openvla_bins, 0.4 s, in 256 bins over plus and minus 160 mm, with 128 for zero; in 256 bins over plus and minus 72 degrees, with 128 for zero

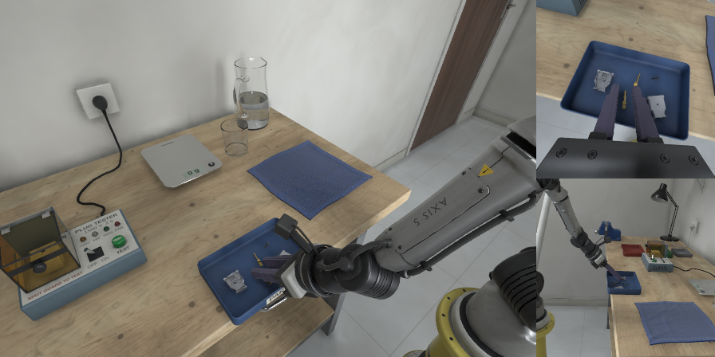R -9 166 543, -53 23 82, 67 -48 57, 21. Camera 516, 0 -77 -64

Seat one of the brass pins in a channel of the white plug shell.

128 137 137 128 128 128 67
